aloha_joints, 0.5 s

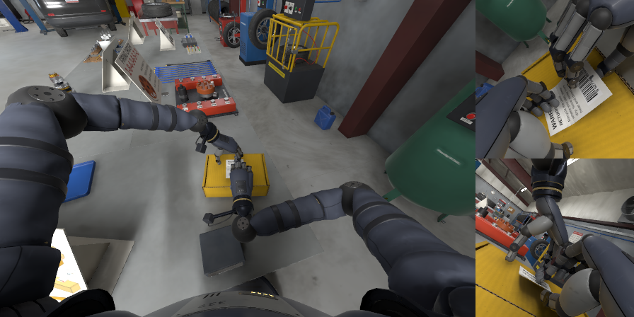R joints 55 20 -106 115 -39 -100 99, 484 9 915, 78 4 -63, 63 3 78, 22, tips 15 26 124, 21 63 125, 4 63 125, -12 63 121, -28 65 110. L joints 100 23 -125 82 -43 36 125, 552 41 899, 0 6 -100, -8 100 6, 53, tips 15 -12 125, 21 -80 125, 4 -80 125, -13 -82 122, -27 -84 109. Torso joints 701. Base. Head 0 49. Camera 126 1 1410, 66 0 -75, 0 -100 0
[1.749, 0.398, -2.189, 1.431, -0.759, 0.629, 2.183, 0.55, 0.015, -0.012, 0.125, 0.021, -0.080, 0.125, 0.004, -0.080, 0.125, -0.013, -0.082, 0.122, -0.027, -0.084, 0.109, 0.955, 0.346, -1.850, 2.008, -0.681, -1.741, 1.725, 0.23, 0.015, 0.026, 0.124, 0.021, 0.063, 0.125, 0.004, 0.063, 0.125, -0.012, 0.063, 0.121, -0.028, 0.065, 0.110, 0.701, 0.000, 0.000, 0.000, -0.001, 0.856]

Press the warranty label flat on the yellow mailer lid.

[1.739, 0.378, -2.205, 1.410, -0.766, 0.634, 2.190, 0.62, 0.015, -0.012, 0.125, 0.020, -0.085, 0.126, 0.004, -0.087, 0.127, -0.013, -0.082, 0.122, -0.027, -0.084, 0.109, 0.957, 0.348, -1.848, 2.010, -0.675, -1.737, 1.726, 0.22, 0.014, 0.028, 0.125, 0.021, 0.063, 0.125, 0.004, 0.063, 0.126, -0.012, 0.063, 0.121, -0.028, 0.066, 0.110, 0.701, 0.000, 0.000, 0.000, 0.001, 0.856]
